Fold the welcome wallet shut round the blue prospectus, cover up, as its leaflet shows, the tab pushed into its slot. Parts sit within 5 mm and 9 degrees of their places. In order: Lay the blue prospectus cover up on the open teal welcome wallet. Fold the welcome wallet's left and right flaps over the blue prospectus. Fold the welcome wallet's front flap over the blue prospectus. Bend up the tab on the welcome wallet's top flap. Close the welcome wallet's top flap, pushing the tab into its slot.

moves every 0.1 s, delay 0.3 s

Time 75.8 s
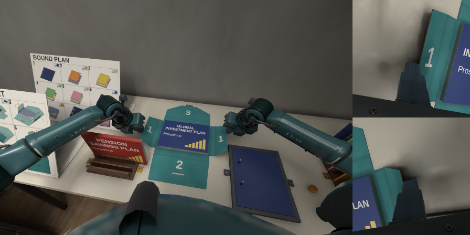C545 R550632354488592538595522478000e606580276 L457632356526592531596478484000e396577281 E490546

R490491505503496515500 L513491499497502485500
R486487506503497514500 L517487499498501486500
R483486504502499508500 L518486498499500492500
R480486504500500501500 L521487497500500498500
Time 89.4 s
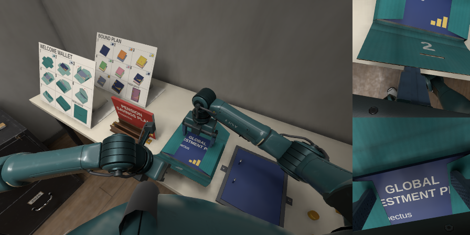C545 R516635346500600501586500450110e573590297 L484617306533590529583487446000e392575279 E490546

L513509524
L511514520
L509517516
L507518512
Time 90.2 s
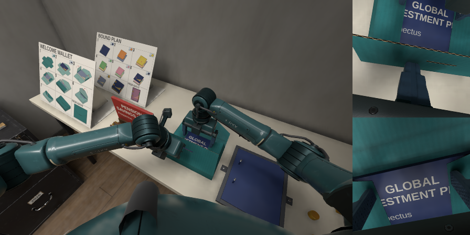C545 R516634346500600501586500450110e573590297 L495622324533590529583487445000e404575287 E490546

L505512510
L504512508
L503510507
L502509505
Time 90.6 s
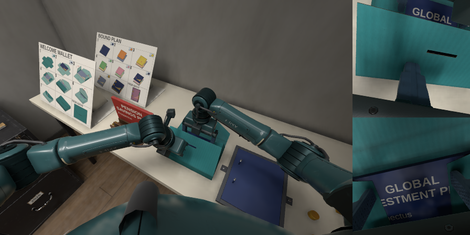C545 R516634346500600501586500450110e573590297 L497627329533590529583487445000e408577288 E490546

L502507504
L501505503
hold
hold
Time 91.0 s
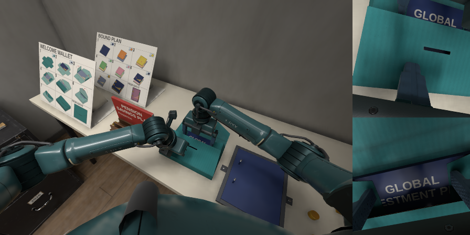C545 R516634346500600501586500449110e573590297 L499631331533590529583487445000e410578288 E490546

hold
R501500500 L500501500
R501499500499500500466 L499501499
R501499501
hold
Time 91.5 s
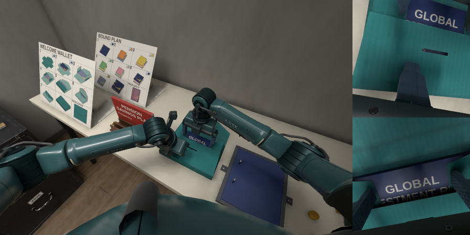C545 R516634346500600501586500449110e573590297 L499631331533590529583487445000e410578288 E490546

R500500500
hold
hold
R500500500500499500504
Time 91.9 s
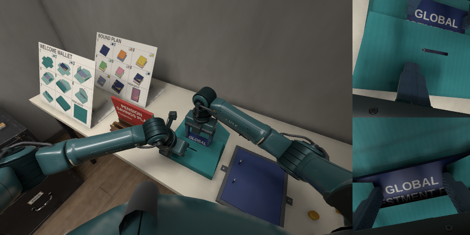C545 R516634346500600500586500449082e573590297 L499631331533590529583487445000e410579288 E490546

R500501500
R500502500500500500527
hold
hold
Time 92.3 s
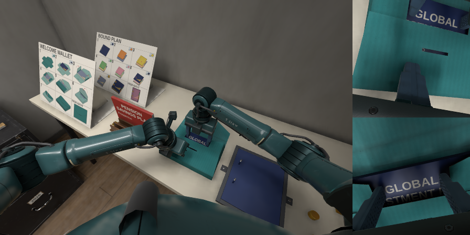C545 R516634346500600500587500450080e573590297 L499631331533590529583487445000e410579288 E490546

hold
hold
L500504500
L500506500
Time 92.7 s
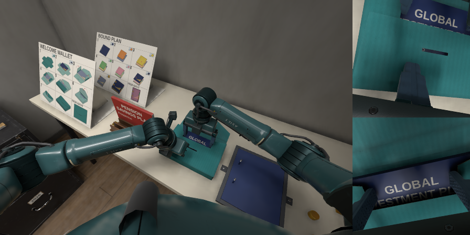C545 R516634346500600500587500450106e573590297 L499631331533590529583487445000e410579288 E490546

L500507500
R500501500500500500490 L500508500
R500500500500500500490
R500497501500500500490
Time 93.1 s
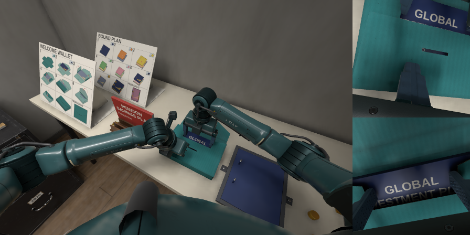C545 R516634346500600500587500450106e573590297 L499631331533589530583487445000e410579288 E490546

R502489505500500501460
R506482511502500501460e507488508
R515487527506500502460e514482508
R523497543510499504460
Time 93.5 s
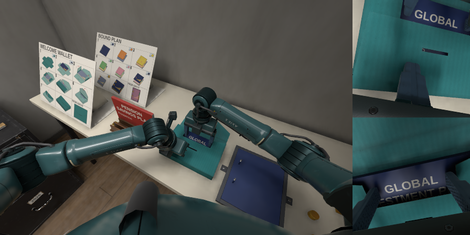C545 R516634346500600500587500450091e573590297 L499631331534589530583487445000e410579288 E490546

R529504551511499505460
R529505552512499505460
R529504553512499505460
R528504551512499504460
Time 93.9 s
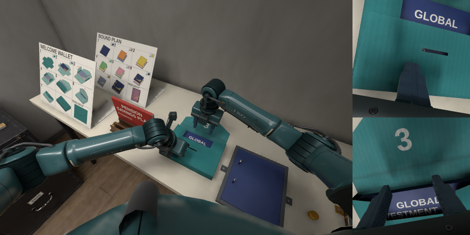C545 R524630358496599510587508451055e578585300 L499632331534589530583487445000e410579288 E490546

R524507543510499504467
R518510533507499503500
R511513521
R505515511502500500500
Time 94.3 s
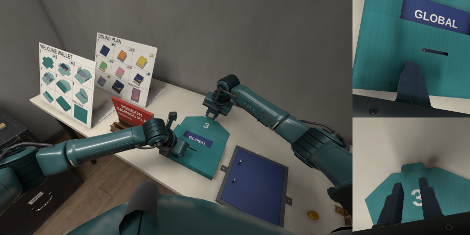C545 R535632379490596525586521454019e580582301 L499632331533589530583487445000e410579288 E490546

R501514504
R500511501
hold
R500504500
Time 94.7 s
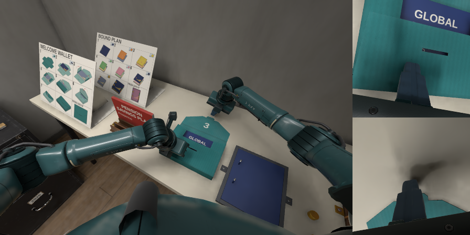C545 R540637387488595530586525456000e578581302 L499632331534589530583487445000e410579288 E490546

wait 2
R498503497 L499509498
R495503494 L498509497
R494502492
R493502491
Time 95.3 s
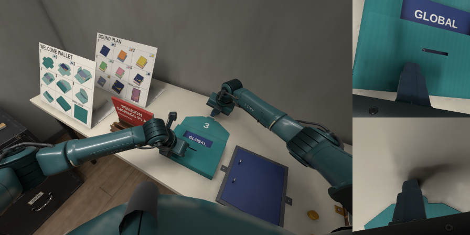C545 R540638387488594531586525456000e578582302 L499632331534589530583487445000e410579288 E490546

R495500494
R496498495
R496497496
R499497499
